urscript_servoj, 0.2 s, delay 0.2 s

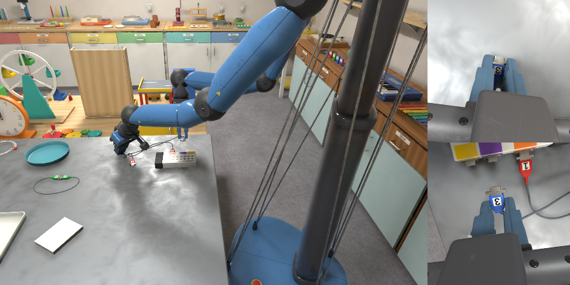R joints -19 13 84 15 -98 -92, 469 -18 61, -10 24 -96, 92 40 0, 16. L joints -8 29 48 9 -46 -17, 690 100 18, 49 -19 -85, -36 -93 0, 16. Torso joints 755. Base. Camera 48 919 681, 25 -80 -54, -95 -30 1
servoj([-0.3351, 0.2216, 1.4741, 0.2690, -1.7090, -1.6069]) # right
rq_move(211) # right
servoj([-0.1478, 0.4980, 0.8411, 0.1559, -0.8048, -0.2951]) # left
rq_move(211) # left
set_torso([0.755])
set_base([0.000, 0.000, 0.0000])

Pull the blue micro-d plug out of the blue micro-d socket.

servoj([-0.3347, 0.2229, 1.4721, 0.2683, -1.7090, -1.6084]) # right
rq_move(255) # right
servoj([-0.1524, 0.5014, 0.8350, 0.1425, -0.8032, -0.2863]) # left
rq_move(173) # left
set_base([0.000, 0.000, 0.0001])
